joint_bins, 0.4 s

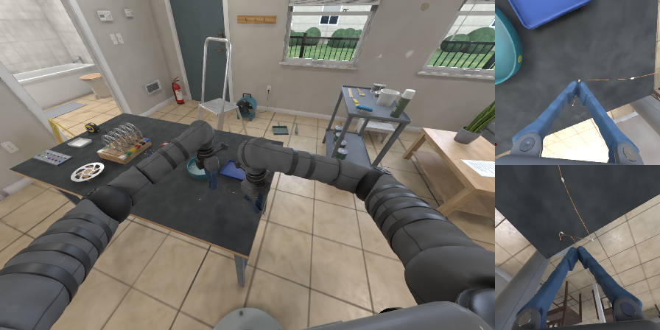R joints 65 30 -72 112 124 -134 86, 440 -99 101, -5 -4 -100, 64 -77 0, 0. L joints 67 12 -64 66 114 -130 33, 595 66 76, -14 -2 -99, -86 -49 13, 0. Camera 102 -13 633, 73 -11 -67, -15 -99 0

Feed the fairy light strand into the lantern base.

121 128 134 123 120 126 109 0 120 143 145 158 117 138 96 1
